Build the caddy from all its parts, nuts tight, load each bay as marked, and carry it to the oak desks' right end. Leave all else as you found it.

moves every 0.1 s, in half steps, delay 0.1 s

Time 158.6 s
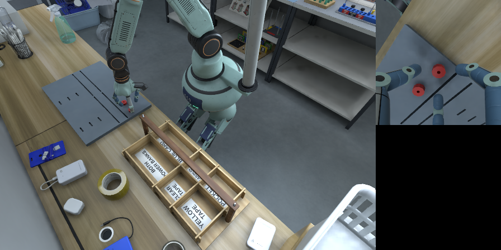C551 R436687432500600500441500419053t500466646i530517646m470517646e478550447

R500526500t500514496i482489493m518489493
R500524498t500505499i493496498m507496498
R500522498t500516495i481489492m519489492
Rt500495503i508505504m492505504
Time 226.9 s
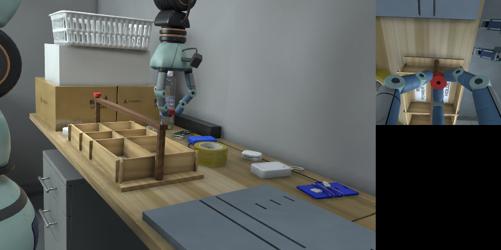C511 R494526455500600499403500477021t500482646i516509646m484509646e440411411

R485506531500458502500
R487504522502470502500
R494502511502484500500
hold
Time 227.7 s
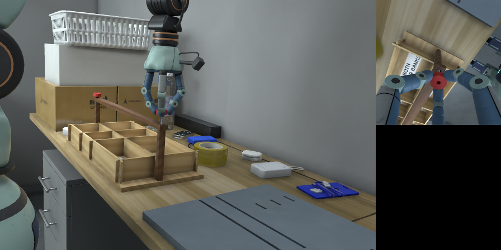C511 R491528461500600500413500450021t500482646i516509646m484509646e441412413

R502508500
R502508500
R500506500
R500506500m514494493
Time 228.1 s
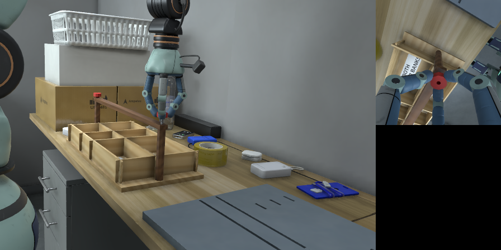C511 R491529461500600500413500450021t500482646i515510646m484509646e442412413

R500506500
R500508500
R500508500
R500508500
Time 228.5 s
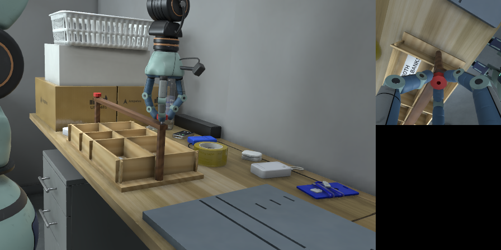C511 R491531461500600500413500450020t500482646i515510646m484509646e443413414

hold
hold
R500500500
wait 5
R500502500500546500500t500510496i485491492m517492492
R500504500500592502500m517492491
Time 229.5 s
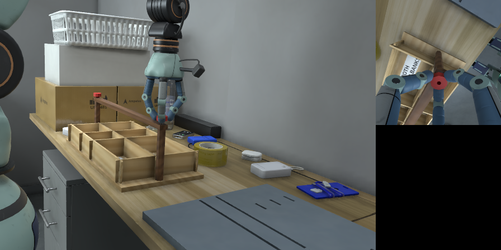C511 R491531461500600500408500462020t500482645i516509646m484510646e443413414

R500504500500610502500i484492491
R500502500500612500500i483493491
R500502500498612500500
R500502502500614500500i482494491m515489491
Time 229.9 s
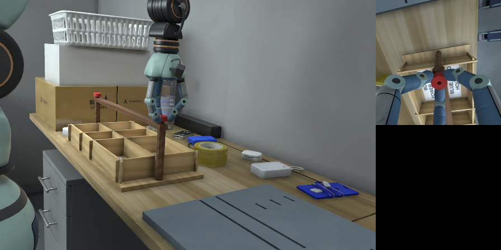C511 R491531461500600500405500532020t500483646i517508646m485511646e443413414

R500502502500614500500
R500502502500612500500
R500502502500612502500
R500502502500612502500
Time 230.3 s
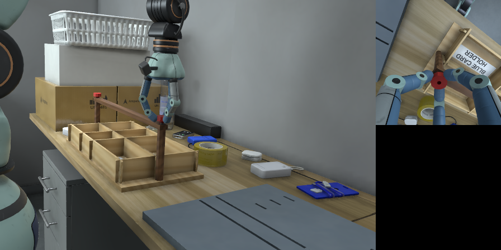C511 R491531461500600500460500592020t500482646i517508646m485510645e443413414

R500502502500612500500t500511495i481495491m514490492
R500502502500612500500
R502502502500612500500
R503502504500612500500
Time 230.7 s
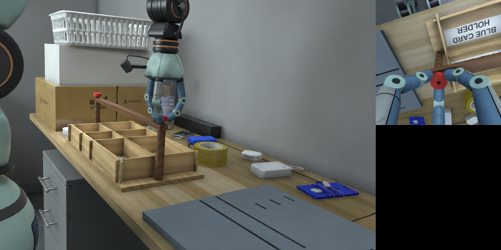C511 R491531461499600500550501586020t500482646i516509646m485510646e443413414

R503502504500612500500
R502502502500612500500
R502502502500612500500
R502502502500612498500
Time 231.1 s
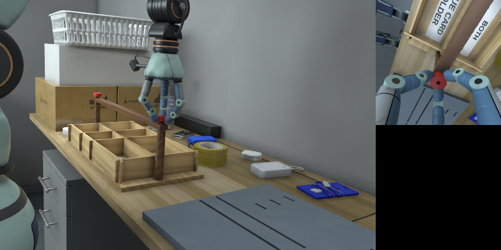C511 R491532461499600500595501531020t500482646i516509646m484509646e443413414

R502502502500612498500
R502502502500612500500
R504502499500612500500
R502502500500612500500
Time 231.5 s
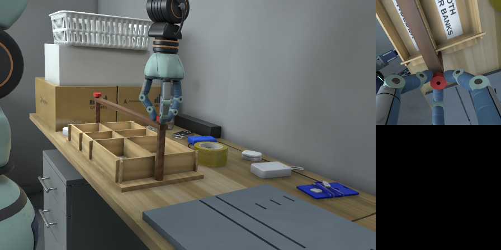C511 R491532461499600500581501441020t500482646i515509646m484509646e443413414

R502502500500612498500
R502502500500612498500
R502502500500612500500
R502502500500612500500
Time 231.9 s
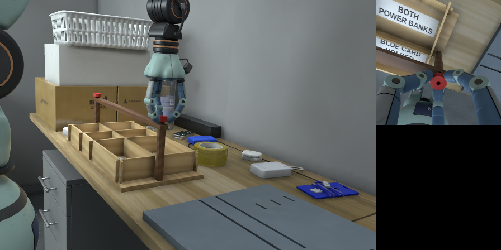C511 R491532462500600500522500402020t500482646i515510646m483509646e443413414

R502502500500614500500
R500502500500604500500i484493492m517492491
R500502500498566500500
R500502500498524500500
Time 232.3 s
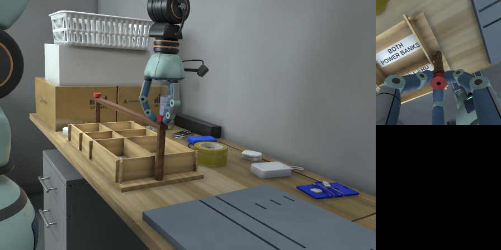C511 R491532461500600500445500416020t500482646i515510646m484509646e443413414

R500502500500504500500
hold
Rt500508497i487495494m513493494
R500502500500492500500t500503499i496498498m505498498
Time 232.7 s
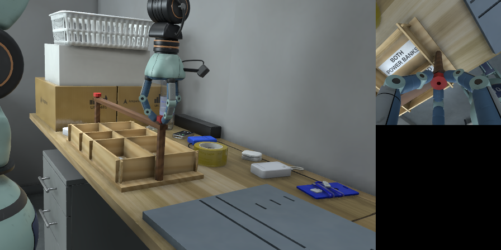C511 R491532461500600500443500418020t500482646i515510646m484510646e443413414

R500502500500480500500t500499500i501501500m499500500
R500502500500446500500t500497500i503501500m497502500
R500502500500414500500t500496500i504502500m497502500
R500500500500398500500i503501500
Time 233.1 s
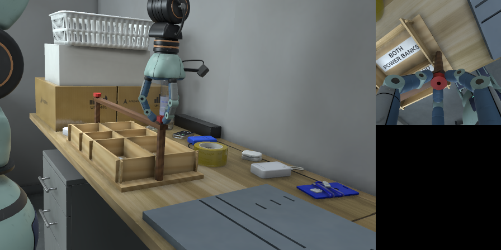C511 R491532461499600500468500405025t500480646i517511646m481510646e443413414

R500500500500394500500t500498500i503501500
R500500500500394500500t500498500m499501500
R500500500500394500500t500498500i502500500m499501500
R500500500502396500500
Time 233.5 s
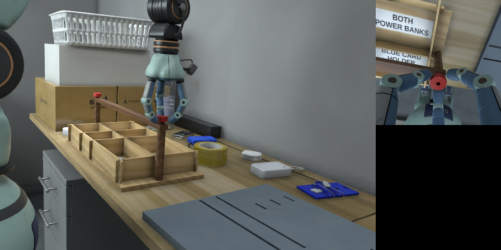C511 R491532461500600500553500415031t500477646i520512646m479512646e444413415

R500500500502396500500
R500500500500396500500t500499500
R500500500500398500500
R500500500500396500500
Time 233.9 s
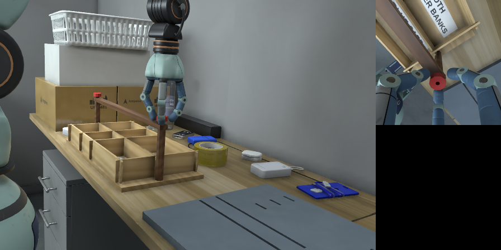C511 R491532462500600500597500476033t500475646i521512646m479512646e443413414

R500500500500396500500
R500500500500396500500
R500500500500396500500
R500500500500396500500
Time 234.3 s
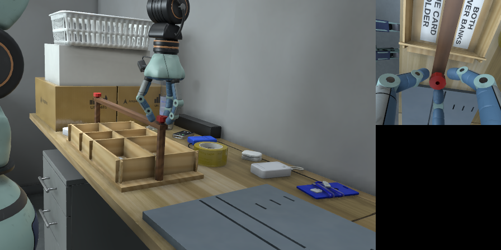C511 R491532461500600500591500542033t500475646i521512646m479512646e443413414

R500500500500394500500
R500500500500396500500
R500500500500396500500
R500500500500396500500
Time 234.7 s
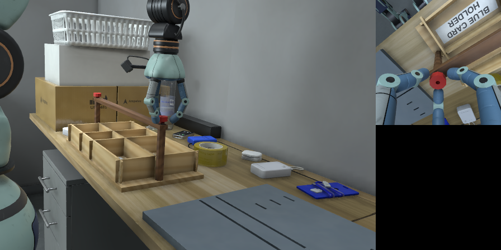C511 R491532461500600500535500594033t500475646i521512646m479512646e443413414

R500500500500394500500
R500500500500396500500
R500500500500396500500
R500500500500396500500
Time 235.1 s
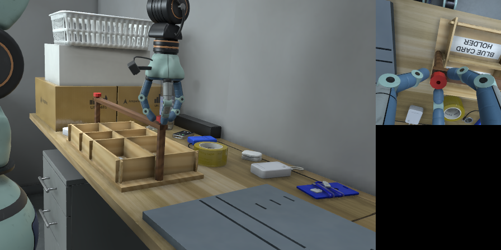C511 R491532461500600500459500591033t500475646i521512646m479512646e443413414

R500500500500394500500
R500500500500394500500
R500500500502398500500
R500500500502396500500
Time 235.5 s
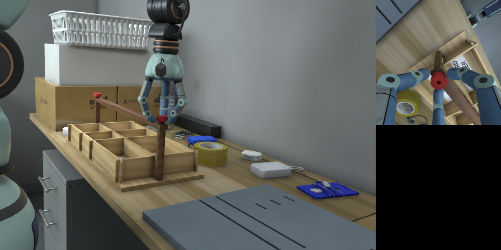C511 R491532462500600500407500536033t500475646i521512646m479512646e443413414

R500500500500394500500
R500500500500396500500
R500500500500404500500
R500500500500438500500
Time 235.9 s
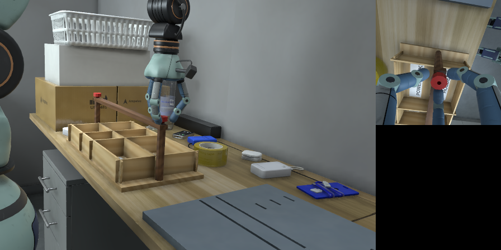C511 R491532462499600500408499461033t500475646i521512646m479512646e443413414

hold
R500500500500496500500
hold
hold
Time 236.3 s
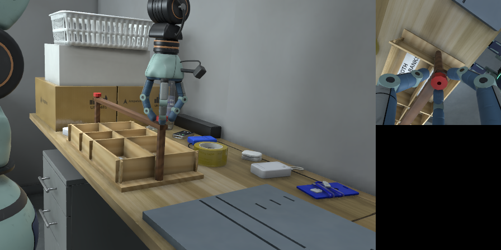C511 R491532462499600500417499444033t500475646i521512646m479512646e444413415

R500500500500504500500t500503500i496498500m504498500
R500500500500506500500
R500500500500514500500t500503500m504498500
R500500500500528500500t500503501i496498500m504497500
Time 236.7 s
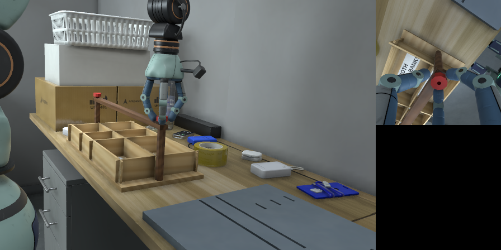C511 R491532461499600500415499447027t500478646i519511646m482511646e444413415

R500500500500562500500t500503501i501500500m504497500
R502500500500594500500t500504501i501500500m499500500
R502500500500608500500t500501499i497498498m503498498
R500500500500610500500t500505497i490495496m509495495
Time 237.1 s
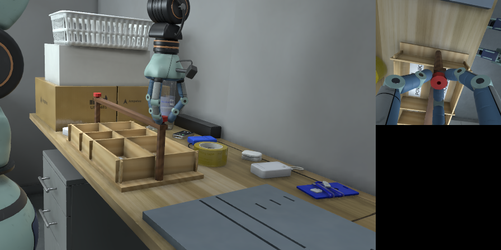C511 R491532461499600500400499497024t500481647i519510647m483510647e443413414

R500500500500610500500t500509494i484492492m515491492
R500500502500612500500t500511495i482492491m516490491
R500500502498612500500
R500498502498610500500
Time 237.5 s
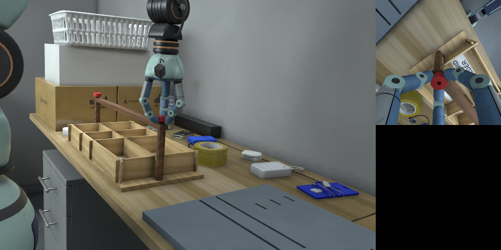C511 R491532461500600500430500572020t500482645i518507646m485510646e443413414

R500498502500610500500
R502500502500612500500
R502500500500612500500i483495492
R500498500500610500500
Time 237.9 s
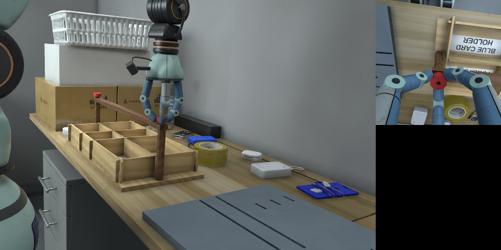C511 R491532461500600500505500600020t500482646i518507646m485509646e444413415

R500498502500612500500
R502498502500612500500
R502498500500610500500
R500498500500612500500
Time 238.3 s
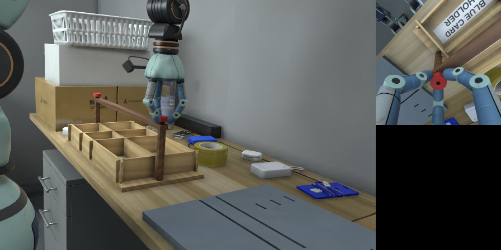C511 R491532461500600500577500564020t500482646i517507646m484509646e444413415

R500498500500612500500
R500498500500610500500
R500498500500612500500
R500498500500610500500
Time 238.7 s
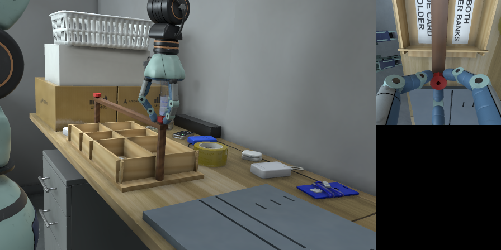C511 R491532461499600500599500487020t500482646i517507646m484509646e444413415

R500498500500610500500
R500498500500612500500
R500498500500612500500
R500498500500612500500
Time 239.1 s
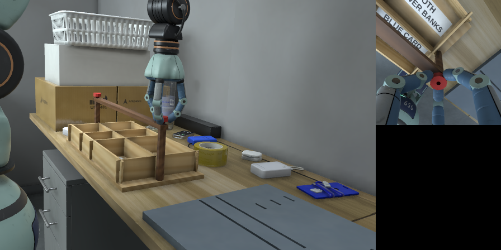C511 R491532462499600500548500412020t500482646i517507646m484509646e444413415

R500498500500610500500
R500498500500610500500
R500498500500612500500
R500498500498604500500
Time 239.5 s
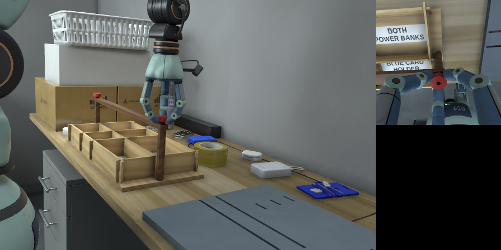C511 R491532462500600501479500402020t500482646i517507646m484509646e443413414

R500498500498566500500
R500498500500524500500
hold
hold
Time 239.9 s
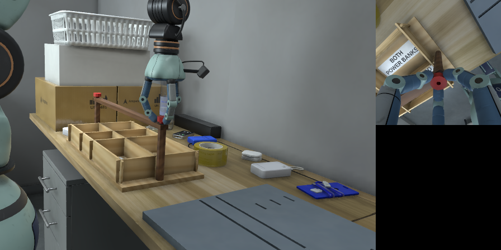C511 R491532462500600500442500418020t500482646i517507646m484509646e444413415

hold
hold
R500496498
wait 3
R500496500500494500500t500505497i491497496m508495496
R500494502500482500500t500501500i500500501m501500500
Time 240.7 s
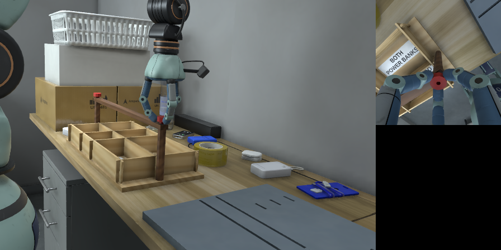C511 R491532461500600500444500417020t500482646i517508646m484509646e443413414

R500494502500448500500t500498500i502501500m498501500
R500496500500414500500t500496500i504501500m497502500
R500500500500398500500t500496500i503501499
R500500500500396500500
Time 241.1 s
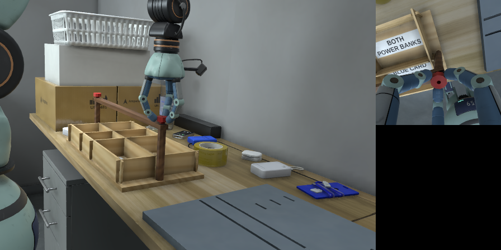C511 R491531462500600500495500400028t500478646i520509646m481510647e443413414

R500500500500396500500
R500500500500396500500t500499500i501501500m499501500
R500500500502396500500t500498500i501502500
R500500500502396500500i501502501m498501500
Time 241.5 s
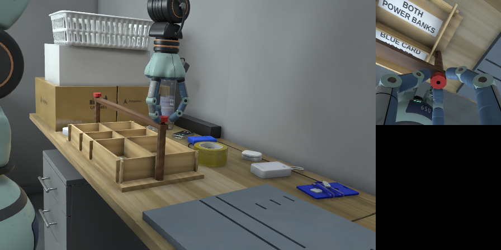C511 R491531462500600500566500425031t500477646i521510646m480511647e443413414

R500500498500394500500m499501500
R500500500500394500500i500501501m499501500
R500500500500396500500i500501500
R500500500500396500500
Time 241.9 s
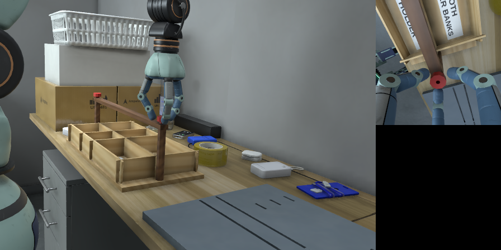C511 R491531462500600500600500504033t500475646i522512647m478512647e443413414

R500500500500396500500
R500500500500396500500
R500500500500396500500
R500500500500396500500
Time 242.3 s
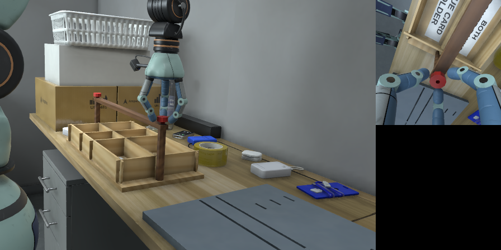C511 R491531462500600500575500566034t500475646i522512647m478512647e443413414

R500500500500398500500
R500500500500396500500
R500500500500396500500
R500500500500394500500
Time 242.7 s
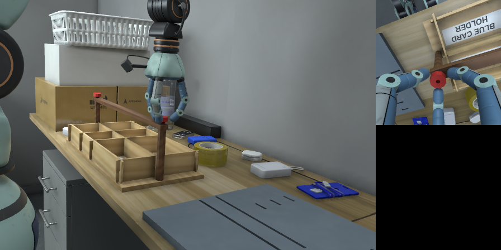C511 R491531462500600500508500600034t500475646i522512647m478512647e443413414

R500500500500394500500
R500500500500396500500
R500500500500396500500
R500500500500396500500
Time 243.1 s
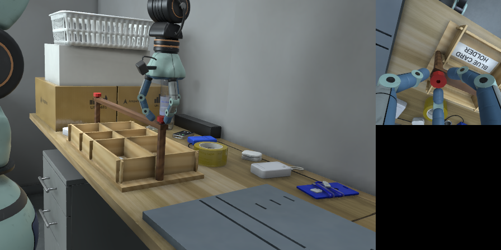C511 R491531462499600500435500576034t500475646i522512647m478512647e443413414

R500500500502396500500
R500500500502396500500
R500500500500396500500
R500500500500394498500
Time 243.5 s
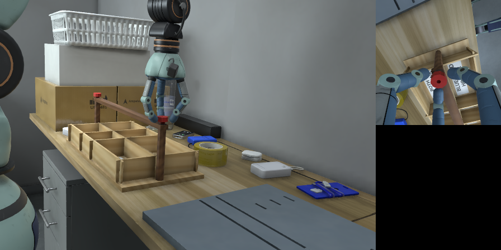C511 R491531462499600500400499509034t500475646i522512647m478512647e443413414

R500500500500396498500
R500500500500404500500
R500500500500440500500
R500500500500478500500
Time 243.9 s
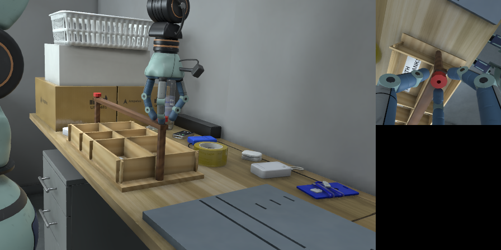C511 R491531462500600500415500447034t500475646i522512647m478512647e443413414

R500500500
hold
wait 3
R500502500
hold
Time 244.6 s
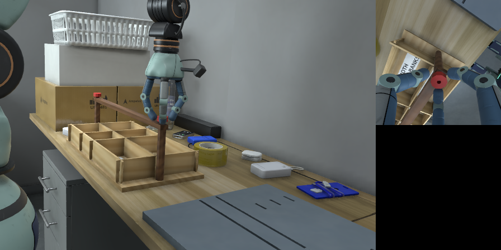C511 R491531462500600500416500445034t500475646i522512647m478512647e443413414

hold
hold
R500502500500502500500t500504501i496498500m504498500
R500504500500506500500
R500502500500514500500t500504500i496498500m504498500
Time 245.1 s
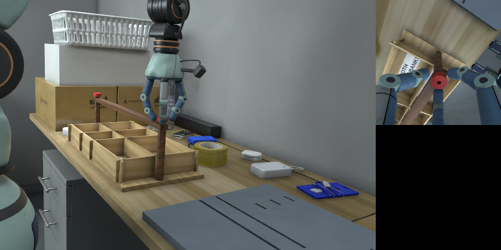C511 R491532462500600500415500447028t500478647i520511647m481511647e444413415

R500500500500528500500t500505500i496498500m504497500
R500500500500560500500t500501500i499500500m501499500
R500500500500592500500t500505498i494497497m505497497
R500500500500608500500t500509496i488494494m511494494
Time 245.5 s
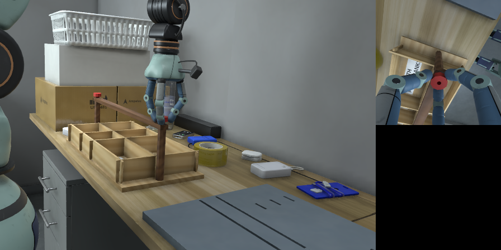C511 R491532462500600500403500478024t500481647i518510647m483510647e444413415

R500500500500610500500t500513494i483491491m516491491
R500500500500610500500m515491492
R500498502500610500500t500511495i484493492
R500498502500610500500
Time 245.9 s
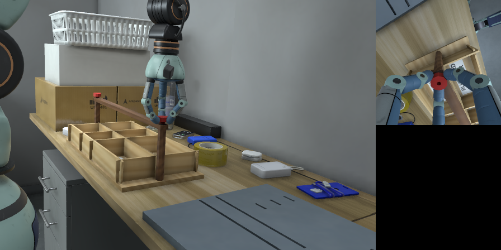C511 R491532461500600500417500556020t500483646i518508646m485510646e444413415

R500498502500612500500i483494492
R500498502500612500500
R500498502500610500500
R500498502500610500500
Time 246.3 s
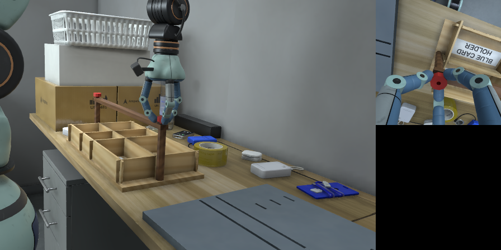C511 R491532461500600500485500599020t500483646i517508646m485509646e444413415

R500498502500612500500
R500498500502610500500
R500498500502610500500
R500498500500610500500i484495492m514491492
